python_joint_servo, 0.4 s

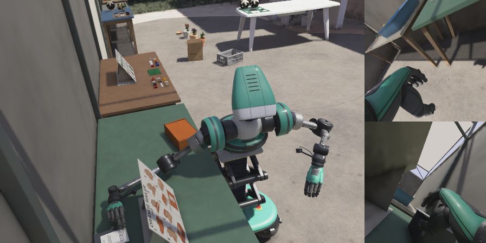R joints 9 56 57 46 135 -69 -90, 431 -758 78, 88 5 -47, 47 2 88, 31, tips 15 23 124, 24 70 125, 6 70 125, -10 40 66, -22 40 59. L joints 23 68 -7 135 72 -69 -1, 441 203 -9, -1 4 -100, -69 72 4, 58, tips 15 -10 124, 21 -83 125, 4 -84 125, -12 -84 121, -27 -86 110. Torso joints 111. Base. Camera 1321 -624 1122, -83 18 -53, 26 96 -8
right.servo_j([0.154, 0.984, 0.987, 0.803, 2.348, -1.196, -1.571])
right.gripper.move(0.031)
right.move_thumb(0.015, 0.023, 0.124)
right.move_index(0.024, 0.070, 0.125)
right.move_middle(0.006, 0.070, 0.125)
right.move_ring(-0.010, 0.040, 0.066)
right.move_little(-0.022, 0.040, 0.059)
left.servo_j([0.406, 1.185, -0.127, 2.364, 1.264, -1.210, -0.019])
left.gripper.move(0.058)
left.move_thumb(0.015, -0.010, 0.124)
left.move_index(0.021, -0.083, 0.125)
left.move_middle(0.004, -0.084, 0.125)
left.move_ring(-0.012, -0.084, 0.121)
left.move_little(-0.027, -0.086, 0.110)
torso.move(0.111)
base.move(0.000, 0.000, 0.000)

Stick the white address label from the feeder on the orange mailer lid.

right.servo_j([0.221, 0.997, 0.926, 0.775, 2.340, -1.178, -1.583])
right.move_ring(-0.010, 0.041, 0.066)
right.move_little(-0.021, 0.039, 0.060)
left.gripper.move(0.059)
left.move_thumb(0.014, -0.010, 0.124)
left.move_middle(0.004, -0.085, 0.125)
left.move_ring(-0.013, -0.084, 0.122)
